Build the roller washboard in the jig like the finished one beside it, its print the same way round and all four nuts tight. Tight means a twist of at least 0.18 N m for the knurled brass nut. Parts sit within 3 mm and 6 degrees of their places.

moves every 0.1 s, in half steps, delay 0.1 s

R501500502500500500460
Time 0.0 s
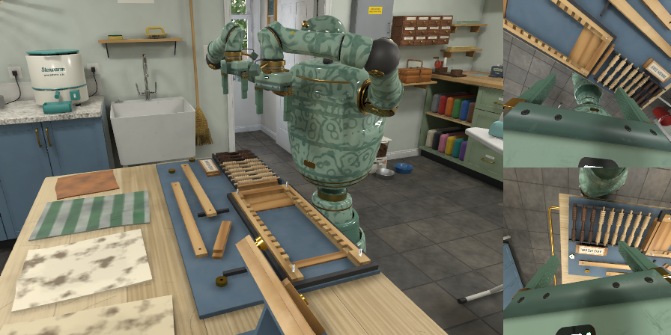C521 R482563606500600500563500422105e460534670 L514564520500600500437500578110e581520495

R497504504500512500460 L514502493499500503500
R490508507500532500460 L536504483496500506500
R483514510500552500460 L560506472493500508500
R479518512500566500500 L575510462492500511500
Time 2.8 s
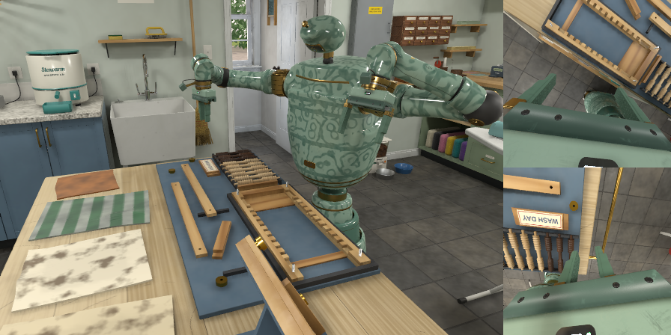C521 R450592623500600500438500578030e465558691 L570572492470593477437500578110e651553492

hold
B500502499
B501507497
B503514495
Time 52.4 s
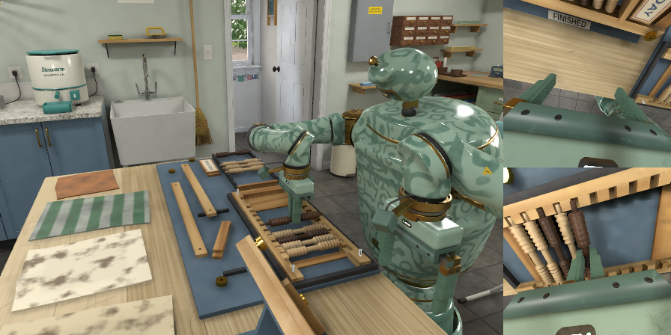C521 R527623469500600500467500594012e505584536 L561597371500600500467500594110e625569352

hold
hold
R497504499
R496510500
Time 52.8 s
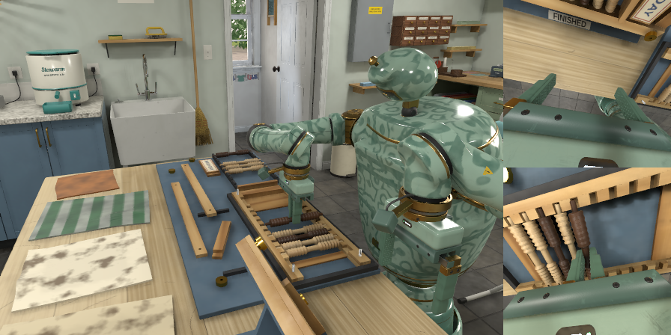C521 R526624469500600501467500594012e505585537 L561597371500600500467500594110e625569352

R496514502
R498514501
R500514500
R502514499
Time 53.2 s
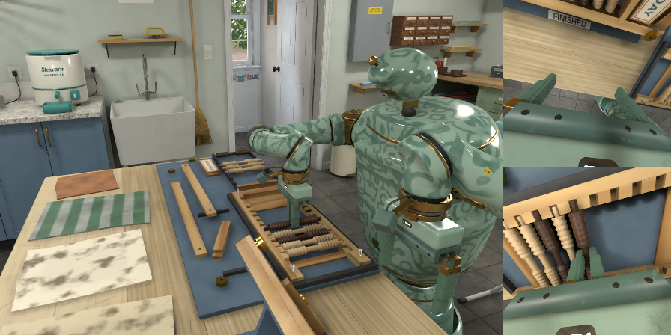C521 R526627469500600501467500594012e505587537 L561597371500600500467500594110e625569352

R502512499
R501510502
hold
hold
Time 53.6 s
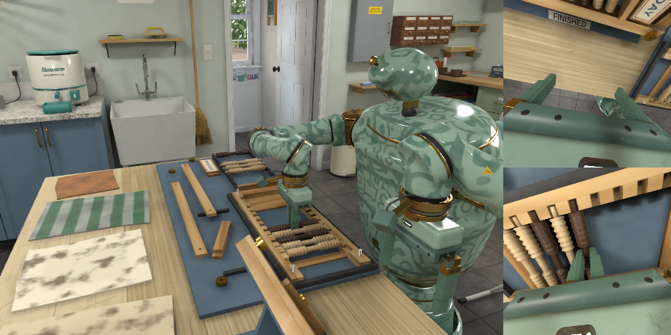C521 R526628469500600500467500594012e506588537 L561597371500600500467500594110e625569352

R501494502
R501486502
R500478500
R502472499e499488494
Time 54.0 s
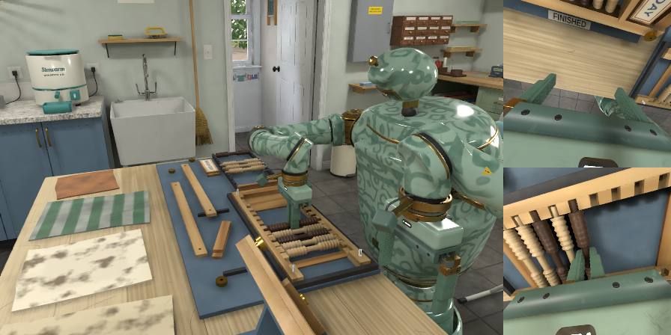C521 R526626469500600501467500594012e505586537 L561597371500600500467500594110e625569352

R500458500e499480494
R501452502
R505472502
R505500502
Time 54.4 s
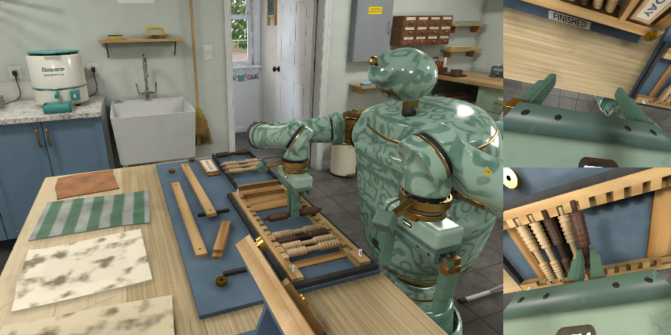C521 R526618469500600500467500594012e505582536 L561597371500600500467500594110e625568352

R503522501
R503532501
R503522501
hold
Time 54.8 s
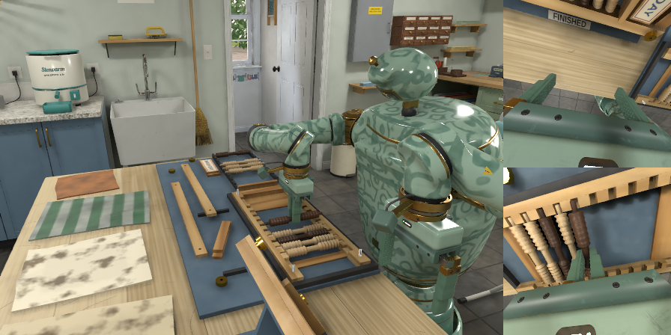C521 R526623469500600501467500594012e505585537 L561597371500600500467500594110e625569352

hold
hold
hold
R500500500502500495500
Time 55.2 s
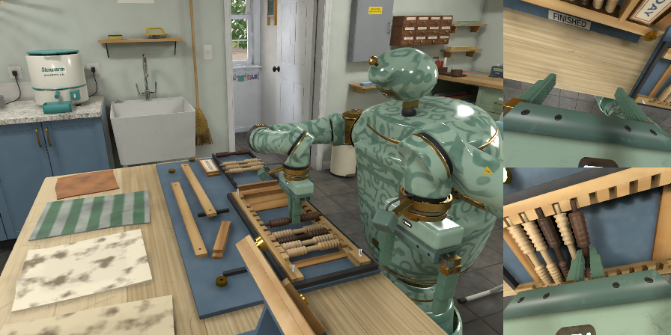C521 R526623469500600500467500594012e505585537 L561597371500600500467500594110e625569352

R500504500503500492500
R500508500502500495500
R500508500
R498504501
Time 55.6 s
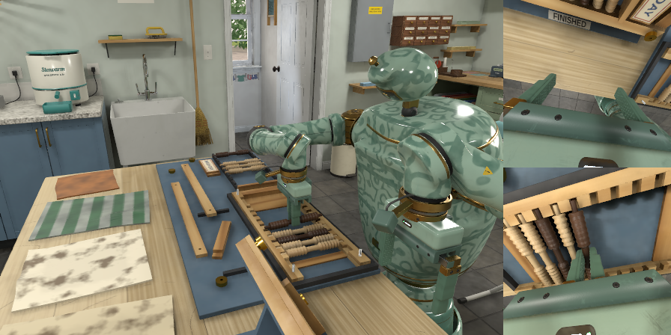C521 R526625469504600502467499594012e505587536 L561597371500600500467500594110e625569352

R496504500
R497506499499500503500
R500508500498500505500
R501510502498500505500
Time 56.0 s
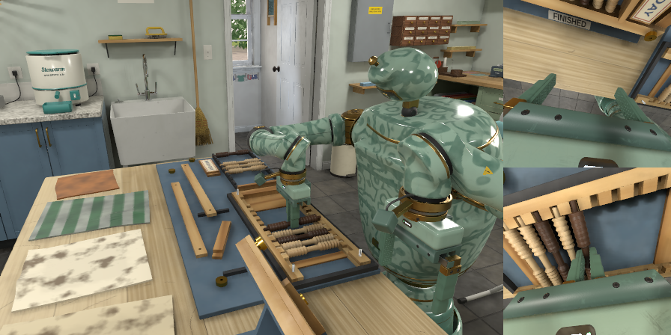C521 R525627469502600501467499594012e505587537 L561597371500600500467500594110e625569352

R503512501498500505500
R503510501
R502506499
R500502500
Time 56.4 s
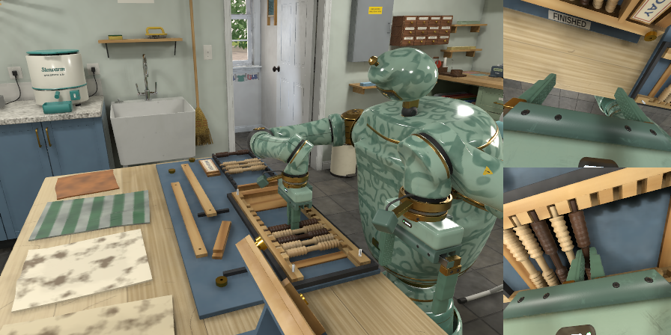C521 R526628469500600501467499594012e506588537 L561597371500600500467500594110e625569352

hold
hold
R500500500
hold
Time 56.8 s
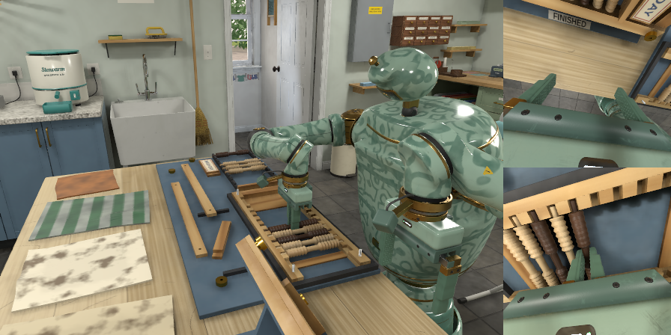C521 R526628469500600500467500594012e506588537 L561597371500600500467500594110e625569352

hold
hold
hold
hold
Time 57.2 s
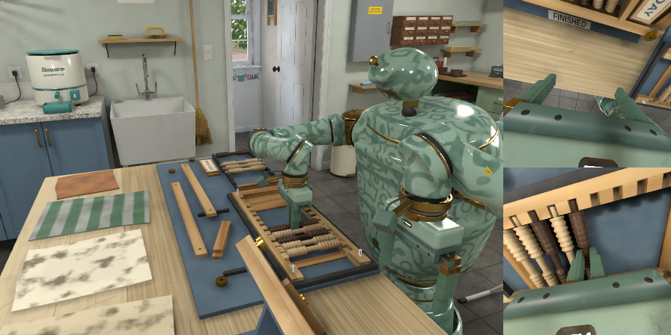C521 R526628469500600501467499594012e506588537 L561597371500600500467500594110e625569352

hold
hold
R500500500500500500510
R500500500500500500509
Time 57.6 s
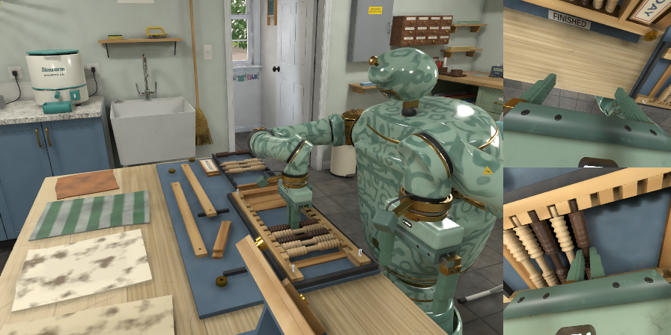C521 R526628469500600501467499594022e506588537 L561597371500600500467500594110e625569352

hold
R503498501
R503492501
R501466502
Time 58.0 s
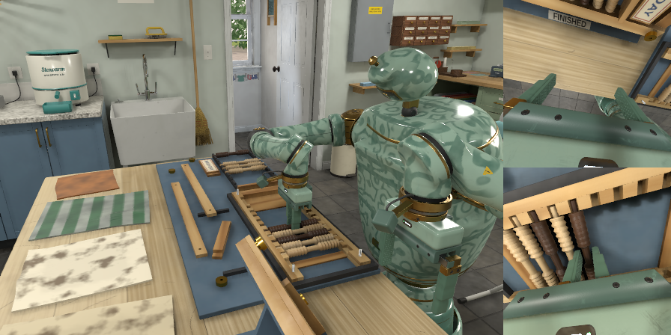C521 R526628469500600501467499594021e506588537 L561597371500600500467500594110e625569352

R496442511
R488442541
R479456574500500500510
R474476594
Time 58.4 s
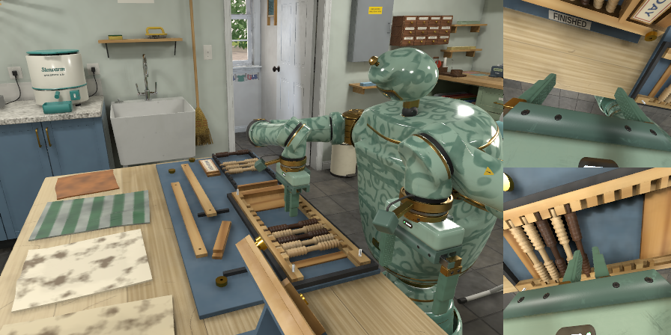C521 R522616480500600500467500594030e505580545 L561597371500600500467500594110e625569352

R469492603
R468498606502500499500
R470500605
R471500607
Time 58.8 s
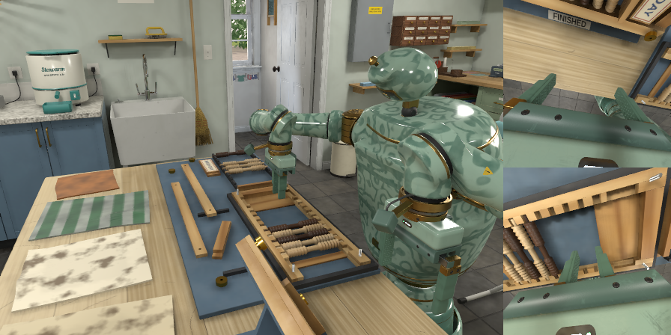C521 R516616500500600500467500594031e509579570 L561597371500600500467500594110e625569352

R469500608
R469500608
R468500606
R468500606
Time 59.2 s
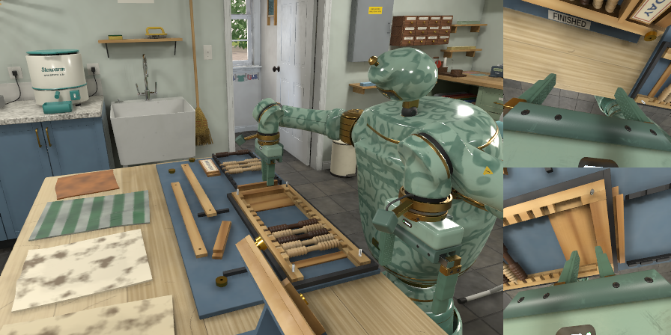C521 R509615523500600500467500594031e522578592 L561597371500600500467500594110e625569352

R468500606
R469500608
R469500608
R468500606503500501500
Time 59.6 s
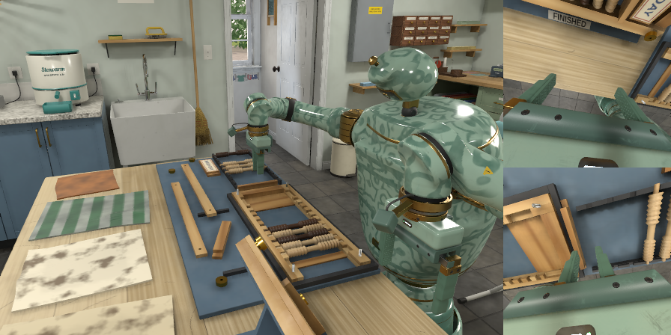C521 R501615546500600499467501594031e537577607 L561597371500600500467500594110e625569352

R468500606
R471500602
R473504592
R481514567
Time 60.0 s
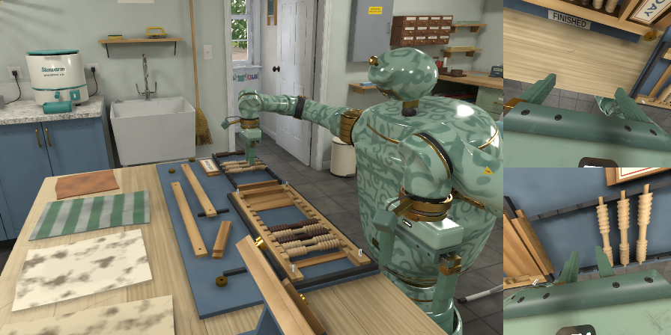C521 R495616567500600500467500594031e548577614 L561597371500600500467500594110e625569352

R488520541
R495514518
hold
R500500500
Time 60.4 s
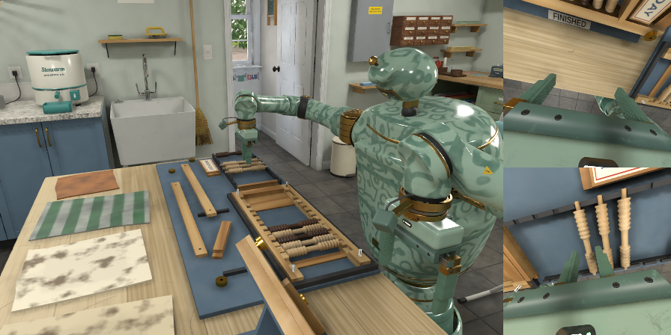C521 R493619573500600500467500594031e551577615 L561597371500600500467500594110e625569352

hold
hold
R500516500
R500530500
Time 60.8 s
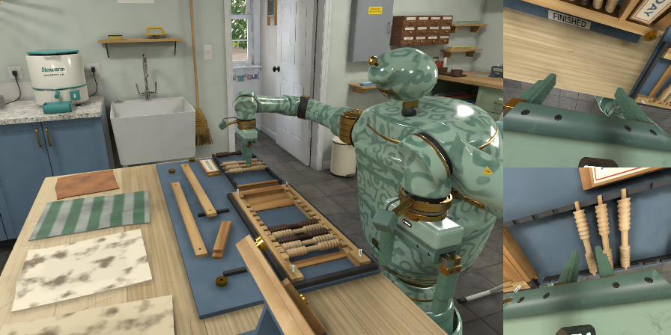C521 R493620573500600500467500594031e551578615 L561597371500600500467500594110e625569352

R503532501
R503526501
R503524501
R502522499
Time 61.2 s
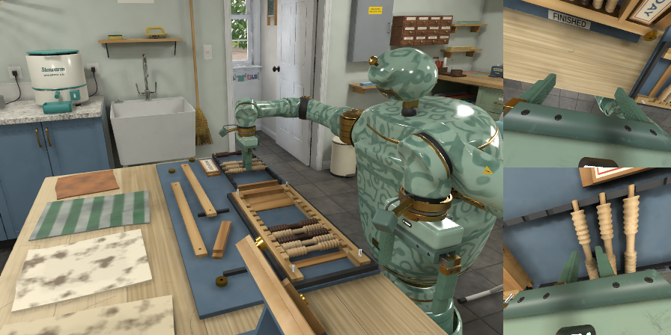C521 R493627573500600500467500594031e552578615 L561597371500600500467500594110e625569352

R500512500
hold
hold
R503498501500500500470
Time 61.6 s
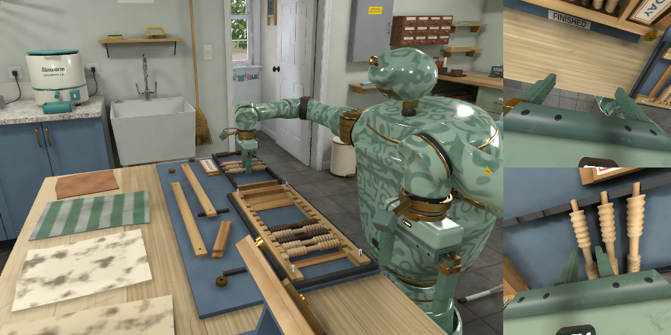C521 R493628573500600500467500594031e552578615 L561597371500600500467500594110e625569352

hold
R500500500
hold
R500494500
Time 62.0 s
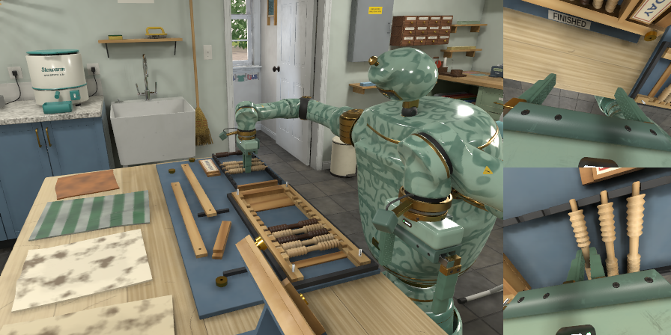C521 R493628573500600500467500594012e552578615 L561597371500600500467500594110e625569352

R500468500
R504440494
R513438463
R522452430
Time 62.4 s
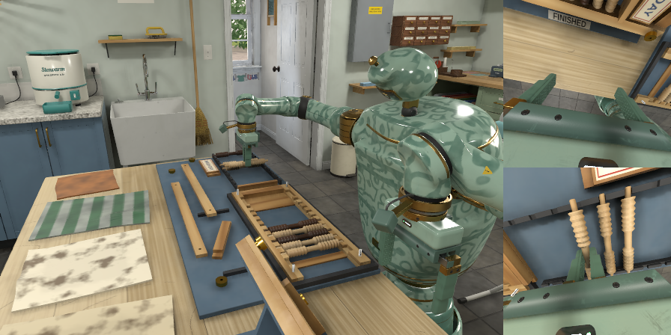C521 R495617567500600500467500594012e550577614 L561597371500600500467500594110e625569352

R527474408
R532492399
R535500395
R534500393e438496458
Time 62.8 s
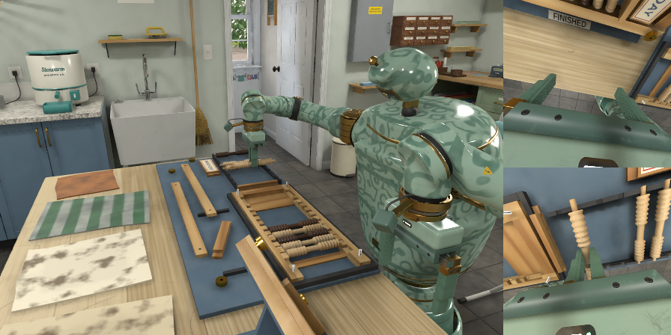C521 R502615545500600501467499594012e538578608 L561597371500600500467500594110e625569352

R534500393e433498447
R534500393
R534500393497500499500
R532500394
